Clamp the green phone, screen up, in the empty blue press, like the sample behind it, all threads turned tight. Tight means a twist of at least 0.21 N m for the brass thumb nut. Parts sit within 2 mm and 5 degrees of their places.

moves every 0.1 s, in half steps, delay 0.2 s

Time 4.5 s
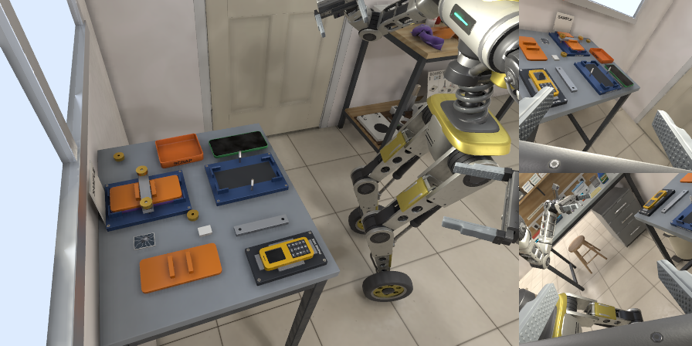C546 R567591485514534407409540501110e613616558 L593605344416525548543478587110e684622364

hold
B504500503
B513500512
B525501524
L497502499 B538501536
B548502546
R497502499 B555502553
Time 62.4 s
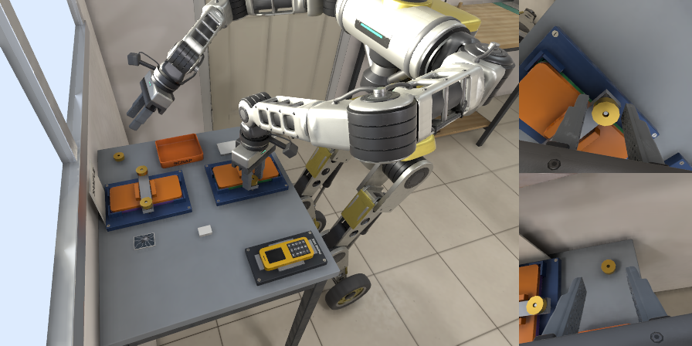C546 R425633420434571474463500593045e487584501 L506652388500600500441500419038e547566337

hold
R504518501 L501474497
R507538502 L503452491501494502500
R500552500 L506454481499466504500
R490556495 L510468472496434508500e523470480
R478554490 L514480464495412512500e528472476
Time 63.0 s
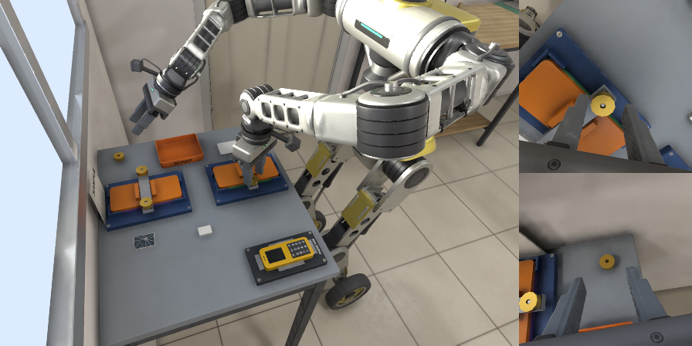C546 R426640420434571474463500593045e487587500 L507644385498600500451499413038e550561334

R469544489 L516488459498402513500e530478476
R471534488 L517492455501396516500
R480524490 L516494453502396518500
R490512495 L517494455504396520500
L517494455507396521500
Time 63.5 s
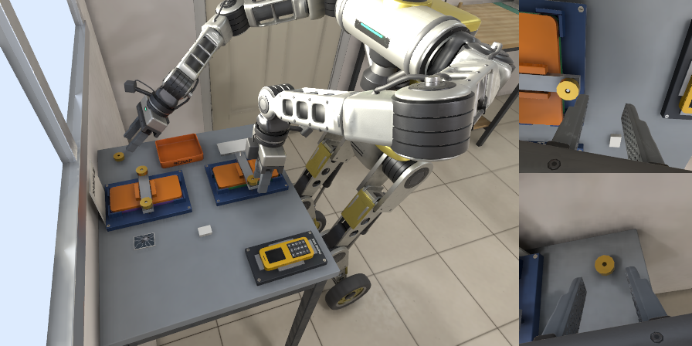C546 R419652417435571474463500593045e488592493 L511640374488599492539497408038e559556327

L518494452510396524500
L518494452512398525500e547506470
L517494455515400527500
L517492455515400527500
L517494455517400528500
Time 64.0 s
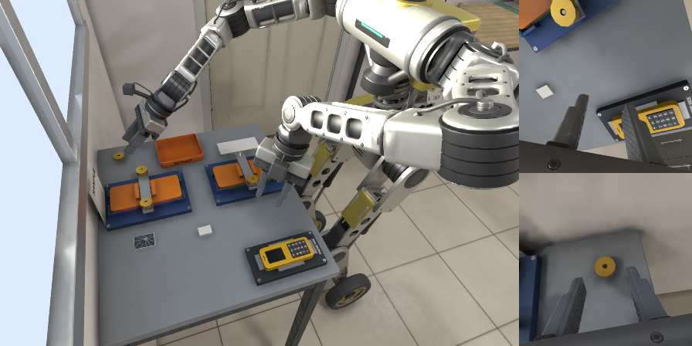C546 R419652417434571474463500593045e488592492 L516639361477596484596520480038e571558318

L516494453521400531500
L516494453523402532500e562520476
L519494454526404534500e560520483
L517492455526404536500e560524485
L516492453529406537500e561524489
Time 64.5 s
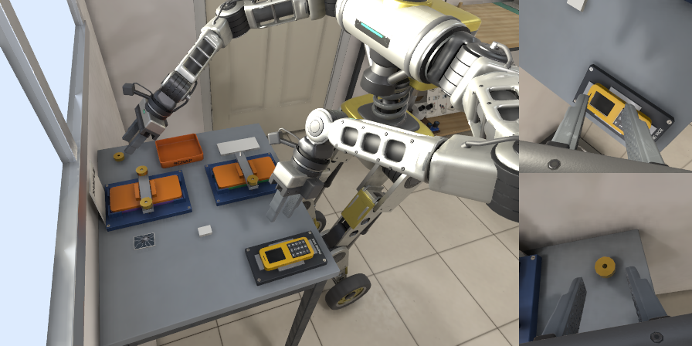C546 R419652417434571474463500593045e488592492 L521637348467592477563540567038e587564312

L516494453531408538500e566520489
L517492455532408540500e563518492
R500502500 L517494457534412540500e561514495
L516494459533422538500
L513494468527440531500
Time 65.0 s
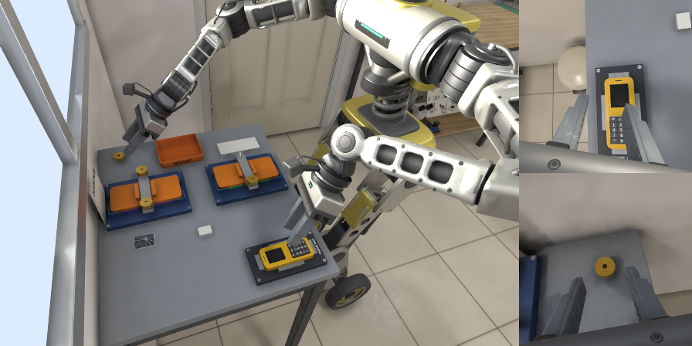C546 R419652417434571474463500593045e488593492 L525635336457585470474520594038e605570310

L507496477518458522500
L503498489510478511500
hold
hold
hold
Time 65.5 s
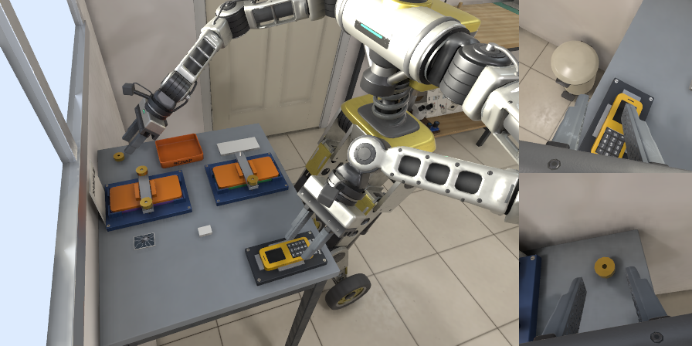C546 R419652417434571474463500593045e488593492 L527634330453582467442499581038e612571310

R485518492
R468534487
R466538486
R473530488498500501500
R483520493
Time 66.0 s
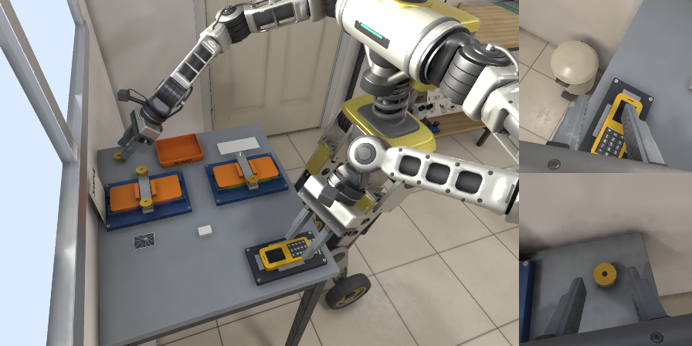C546 R414657415435571474463500593045e488595485 L527634330453582467442499582038e612571310

R491508497
R497502499
hold
hold
R500500500500500500460
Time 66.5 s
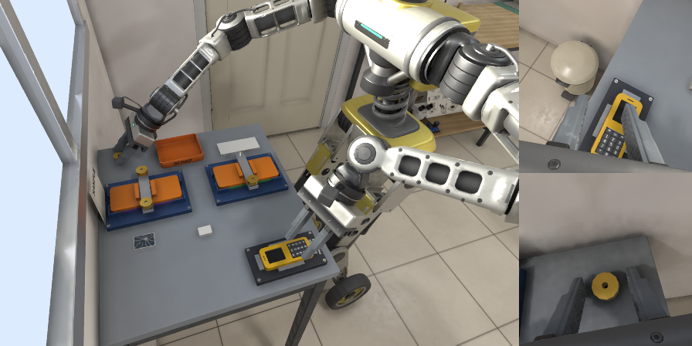C546 R411660414434570473463500593045e489597482 L527634330453582467442499582038e612571310

R500500500500500500460
R500500500500500500469
hold
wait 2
R500474500
R500446500
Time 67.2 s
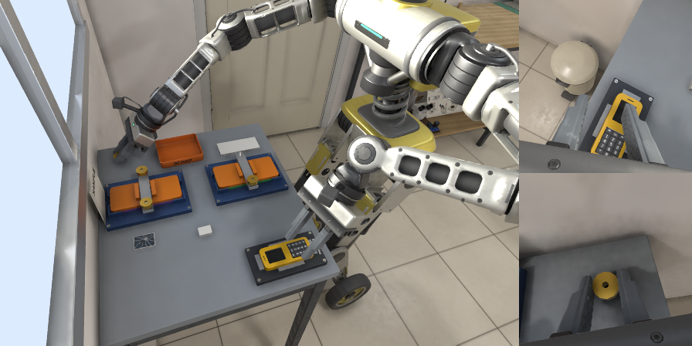C546 R411660414434570473463500593026e489597482 L527634330453582467442499582038e612571310

R504426501e488460527
R517424501e486456530
R544436500500496500500
R573456499502494499500
R594478497500494500500
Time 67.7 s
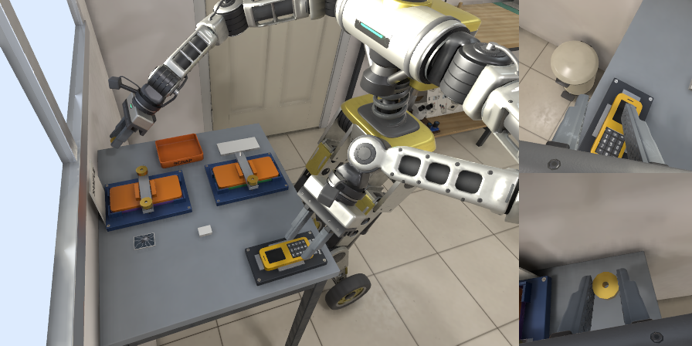C546 R416643414435570472462500592026e486588490 L527634330453582467442499582038e612571310

R606494495500494500500
R611504498500492500500
R611504498499492498500
R611504498499492498500e506506517
R611504498500494500500e505508509
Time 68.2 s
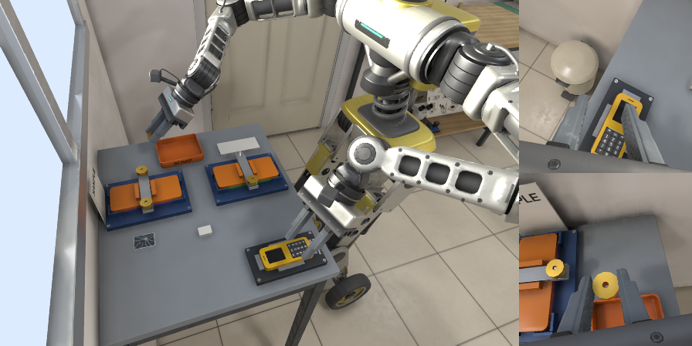C546 R444640413436570468456500590026e488589501 L527634330453582467442499582038e612571310

R610504496500494500500e504514501
R610506496502492499500e504518492
R613506497502492499500e504522486
R611502498500494500500e504526480
R606504497500494500500e502524472
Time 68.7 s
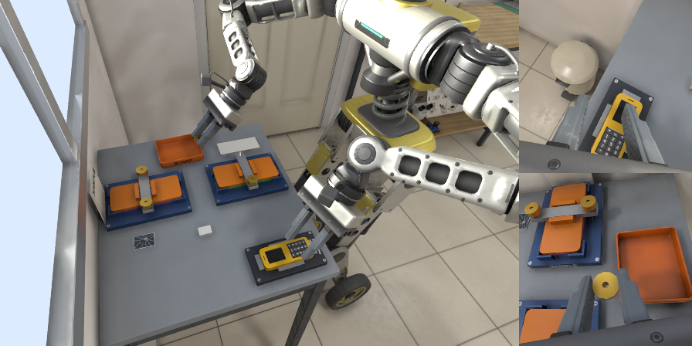C546 R475641413439571464450500586026e489593501 L527634330453582467442499582038e612571310

R595506495499494498500e492498456
R564518496499496498500e481466449
R531528498500498500500e480452452
R509522501e489468472
L500500500
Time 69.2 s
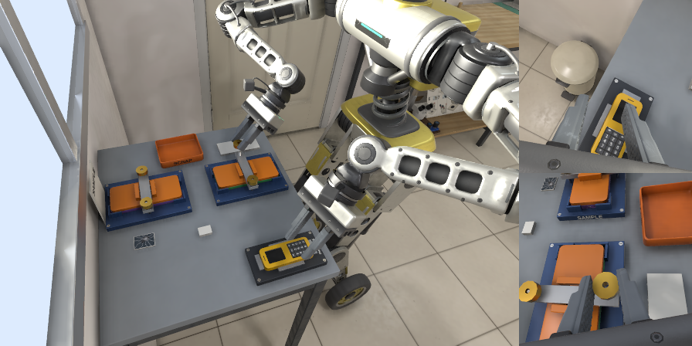C546 R495645412440570461446500584026e487590490 L527634330453582467442499582038e612571310

hold
hold
R500502500
R500504500e499496496
R500506500e497488490
R500508500e496486489
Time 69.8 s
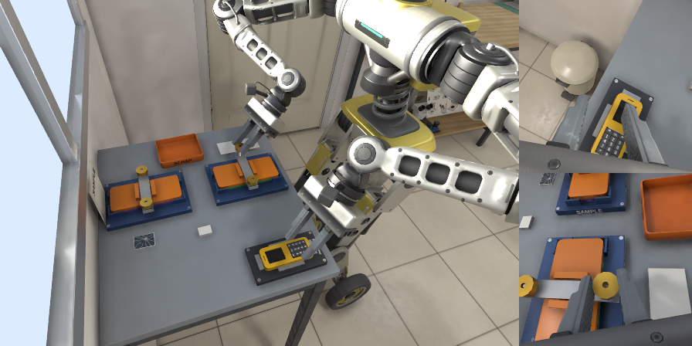C546 R496646412441571462446500584026e486588489 L527634330453582467442499582038e612571310

R502512499e496486487
R502512499e496486487
R500510500e496484487
R498508501e498488488
R500504500
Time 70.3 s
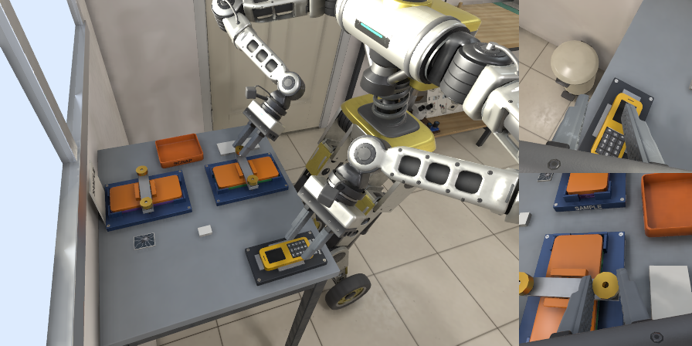C546 R496649412440570461446500584026e485584485 L527634330453582467442499582038e612571310

R500504500502500499500
hold
hold
R500500500500500500500
hold
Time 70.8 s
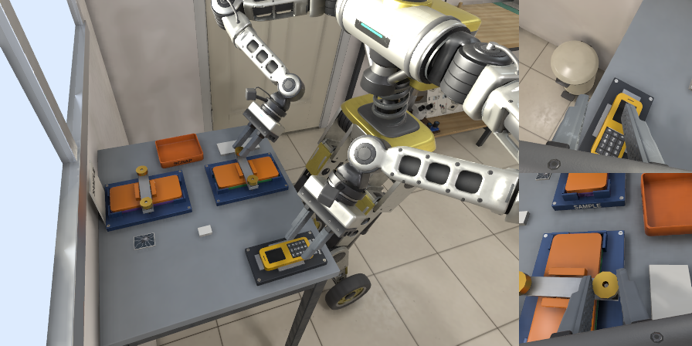C546 R496649412440570462446500584026e485583484 L527634330453582467442499582038e612571310

hold
hold
R500500500500500500512
hold
hold
hold
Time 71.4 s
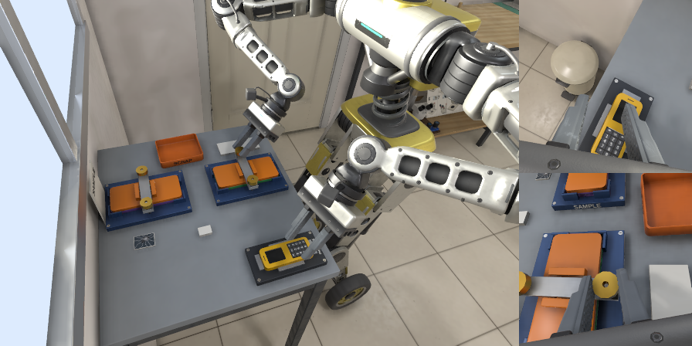C546 R496649412440570462446500584038e485583484 L527634330453582467442499582038e612571310

R500496500502498499500
R497482499506494500500
R497474499516482505500
R500484500538456513500
R503498501558434517500e495422470
R500502500564424517500
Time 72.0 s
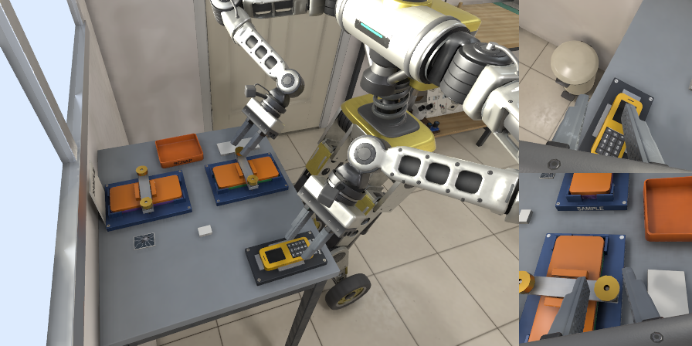C546 R495645412442573462437490577038e484576483 L527634330453582467442499582038e612571310

R500502500564420517500
R501504504562418516500e513420462
R500504506559416514500
R496504506557414513500e524424463
R497504503552412512500
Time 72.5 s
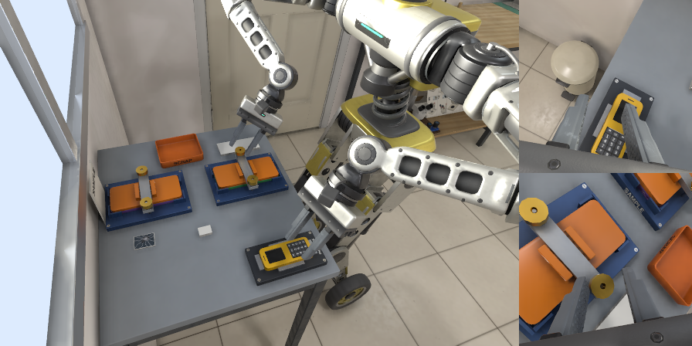C546 R497646412456584470412453499038e487554473 L528634330453582467442499582038e612571310

R499502503549408509500e536430455
R499502503549406507500
R501502502544406507500
R501504502539406504500
R501504502534412500500
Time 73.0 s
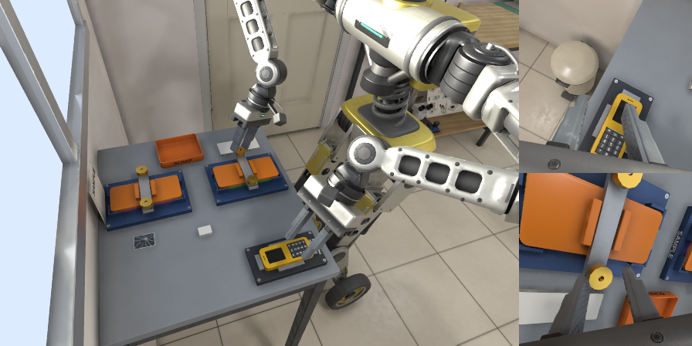C546 R496647413470593480456468416038e496536462 L527634330453582467442499582038e612571310

R502502499529418499500e514488485
R502502499527420498500e483516518
R503502501524418496500e458542545
R503504503522416495500e448560559
R503504503521410493500e449578563
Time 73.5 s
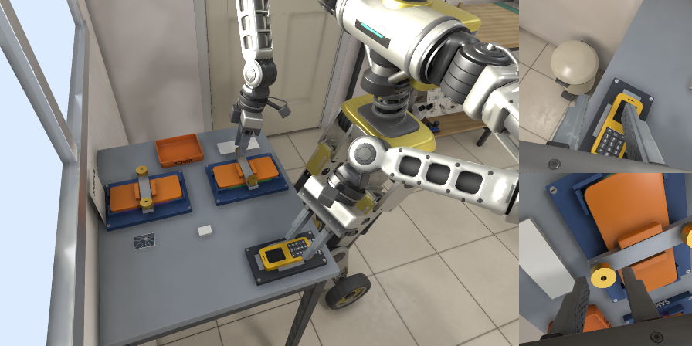C546 R497647413483598489532495405038e496537462 L527634330453582467442499582038e612571310

R503502501520406491500e458582553
R501502502517406488500
R501504502513414489500
R500514500508444493500
R499520498503474497500
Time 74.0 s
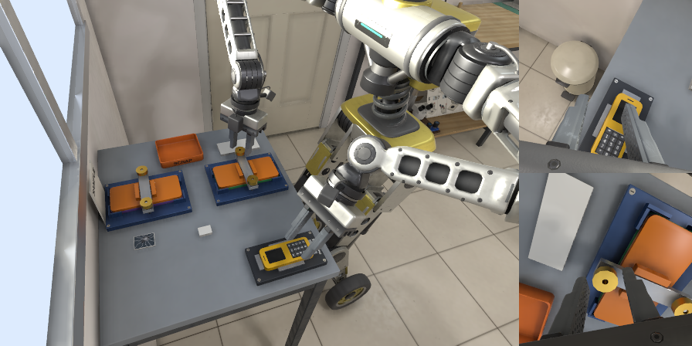C546 R497648414497600498592502460038e487553473 L527634330453582467442499582038e612571310

R500514500499490498500
R500504500500498500462
hold
R499498498500500500500
hold
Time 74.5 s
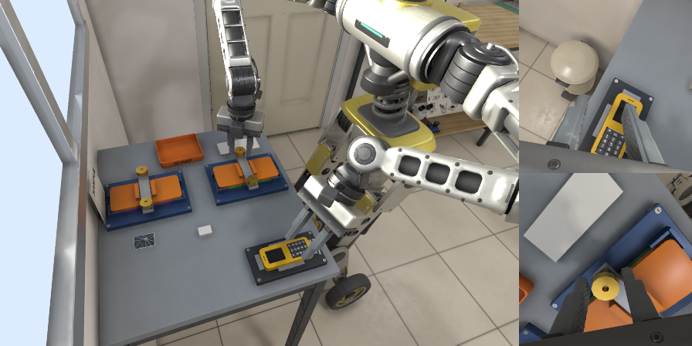C546 R497651414500600500598500479026e487555472 L527634330453582467442499582038e612571310

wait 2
R499498498500534500500
R499498498500572500500
R500500500500598500500
R500500500500610500500
R500500500500616500500e499504503
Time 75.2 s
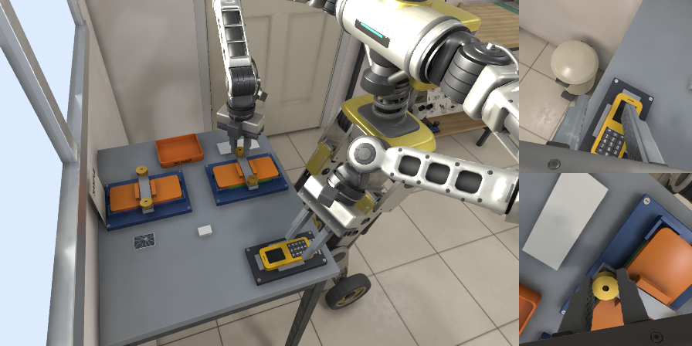C546 R497651413500600500584500446025e487555472 L527634330453582467442499582038e612571310

R498500501501618502500
R498500501501618502500
R498500501500616500500
R498500501500616500500
R499500503501618502500
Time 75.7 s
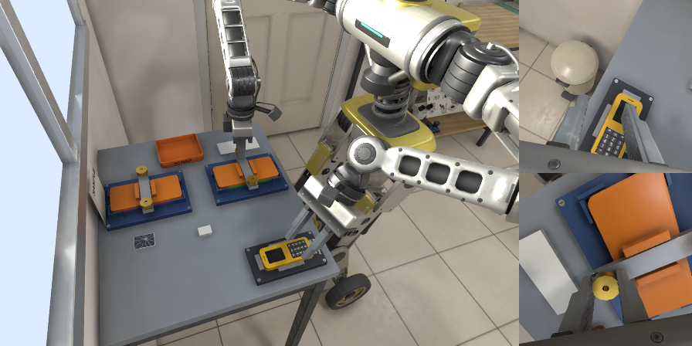C546 R497651413500600500491500400025e487555472 L527634330453582467442499582038e612571310

R499500503500618500500e498504507
R499500503500618500500
R499500503502618499500
R499500504502618499500
R499500504502618499500
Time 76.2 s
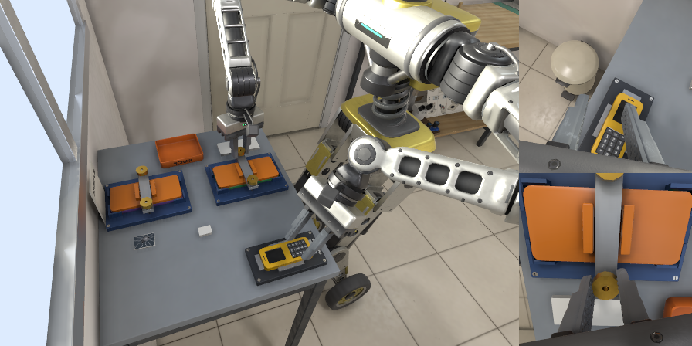C546 R497651413500600499407500463025e487555472 L527634330453582467442499582038e612571310

R501500504502616499500
R501500504502616499500e497508505
R501500504502618499500
R501500504500618500500
R501500504500618500500
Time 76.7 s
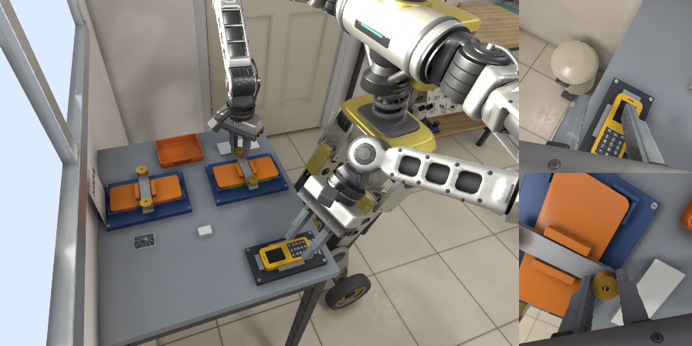C546 R497651413500600500425500567025e487555472 L527634330453582467442499582038e612571310

R503500503502618499500
R503500503501616497500e499502503
R503500501499616498500e496510508
R503500501500614500500
R503500501500598500500
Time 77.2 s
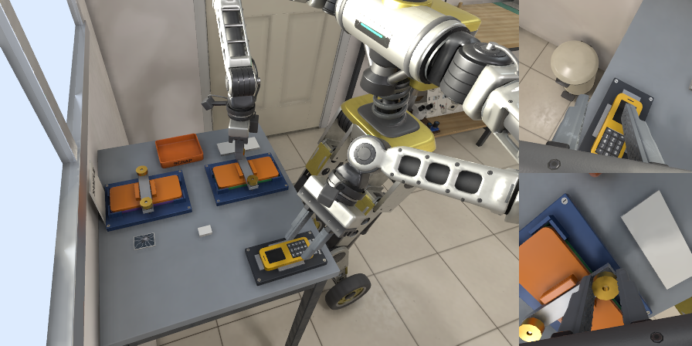C546 R497651413500600500526500597025e487555472 L527634330453582467442499582038e612571310

R503500501500576500500
R502500499500546500500
R502500499500518500513
R502500499500504500500
hold
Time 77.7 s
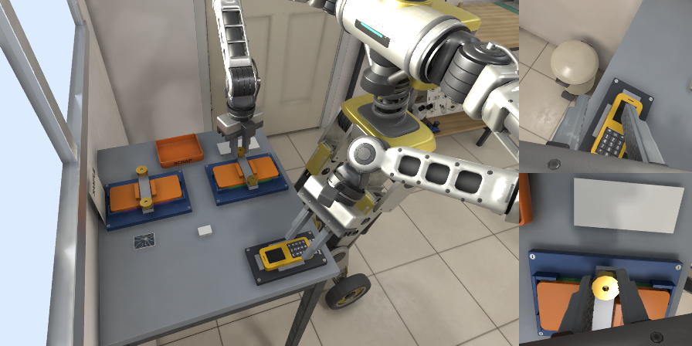C546 R497651413500600500582500557030e487555471 L527634330453582467442499582038e612571310

hold
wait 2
R500496500500464500500
R500492500500428500500
R500492500500404500500
R500492500500390500500
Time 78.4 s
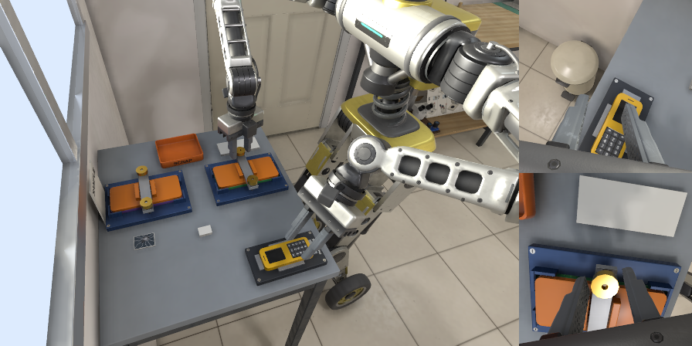C546 R497650413500600500565500576038e487555472 L527634330453582467442499582038e612571310

R500496500500382500500
R500498500500382500500e499504504
R501500502500382500500
R500500500500382500500
R500500500500382500500
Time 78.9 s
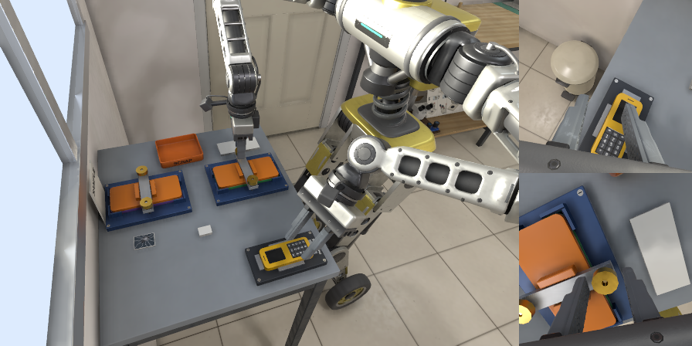C546 R497649413500600500463500593038e486557474 L527634330453582467442499582038e612571310

R500500500500382500500e500500500
R500500500500382500500
R500500500500382500500
R498500501500382500500
R498500501500382500500
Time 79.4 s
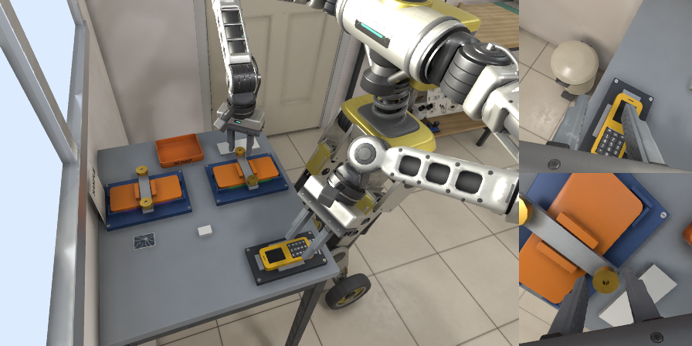C546 R497649413500600500400500508038e486558475 L527634330453582467442499582038e612571310

R500500500500384500500e500500500
R500500500500384500500
R502500499500382500500
R500500500500382500500
R500500500500382500500
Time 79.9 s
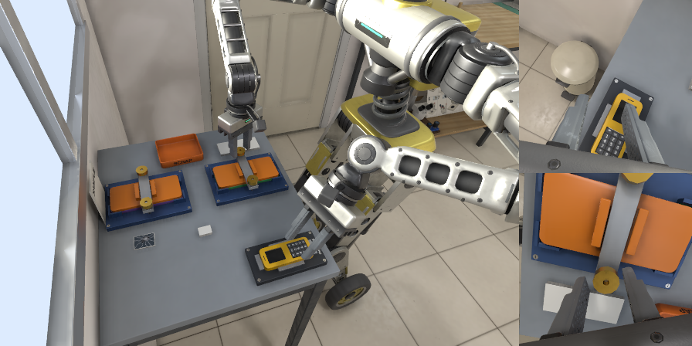C546 R497649413500600500448500414038e485560476 L527634330453582467442499582038e612571310

R500500500500382500500e500500500
R500500500500382500500
R500500500500382500500
R500502500500382500500
R500504500500386500500
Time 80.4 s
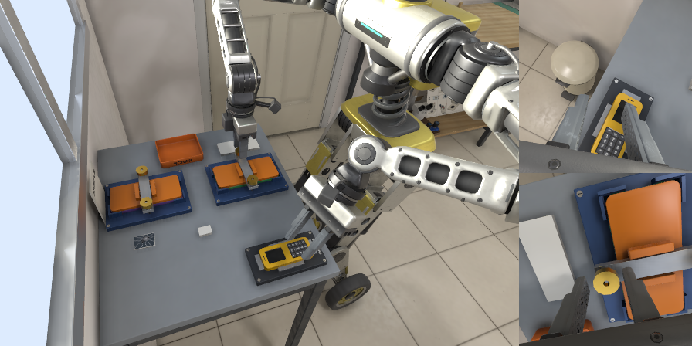C546 R497649414500600500554500416038e485561476 L527634330453582467442499582038e612571310

R500508500500402500500e501502496
R500508500500424500500
R499504498500454500500
R500502500500482500462
R500500500500496500500
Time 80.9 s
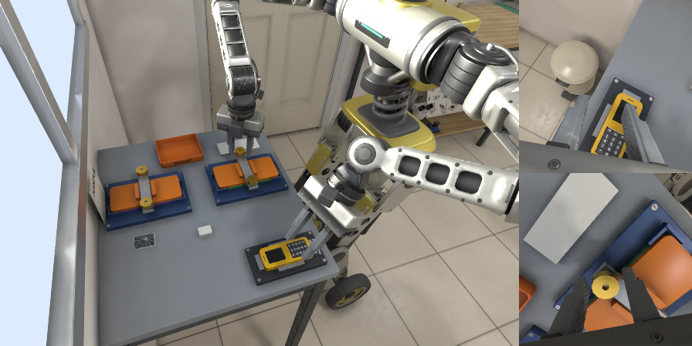C546 R497651413500600500598500480038e485562476 L527634330453582467442499582038e612571310

hold
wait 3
R500500500500536500500
R500500500500572500500
R500500500500596500500
R500500500500610500500e500496500
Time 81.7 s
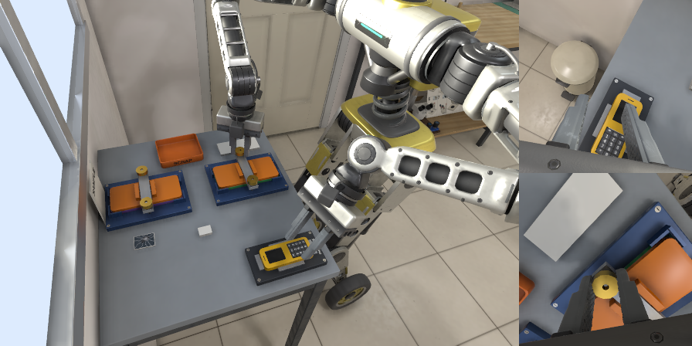C546 R497651413500600500593500464025e485562476 L527634330453582467442499582038e612571310

R500500500500618500500
R500502500500618500500
R498502501500618500500e501494497
R499502503500618500500
R499502503500618500500
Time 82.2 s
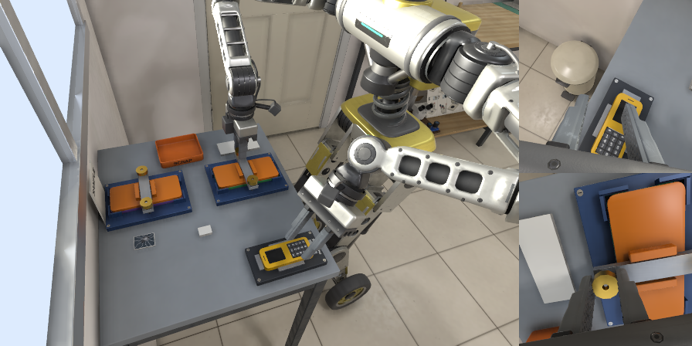C546 R497651413500600500516500401025e485561475 L527634330453582467442499582038e612571310

R499502503500618500500
R499502503500618500500e500496500
R499502503500618500500
R499502503500618500500
R499502503500618500500e501494497
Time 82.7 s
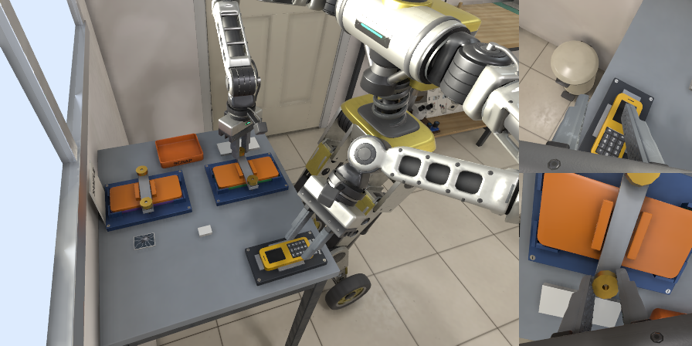C546 R497651413500600500418500442025e485561475 L527634330453582467442499582038e612571310

R501502502500618500500
R501502504500618500500
R501502504500618500500
R501502504500618500500e501494497
R501502504500618500500
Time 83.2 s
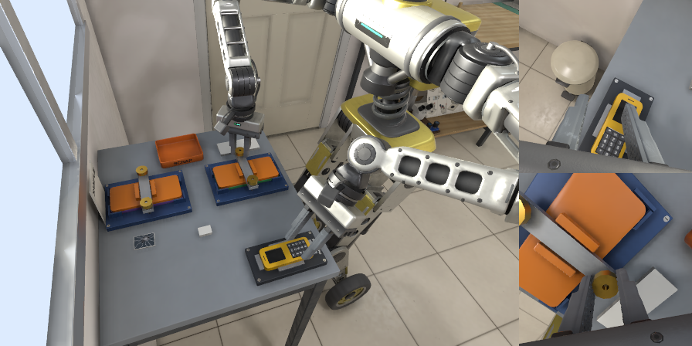C546 R497651413500600500412500547025e485560475 L527634330453582467442499582038e612571310

R501502502500618500500
R501502502500618500500
R503502501500616500500e501492497
R503502501500616500500
R503502501500614500500
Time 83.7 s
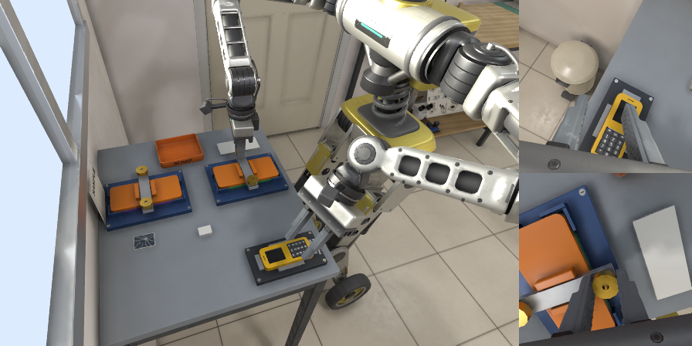C546 R497651413500600500503500600025e486559474 L527634330453582467442499582038e612571310

R503502501500598500500e501494497
R503502501500576500500
R503502501500546500500
R502502499500520500513
hold
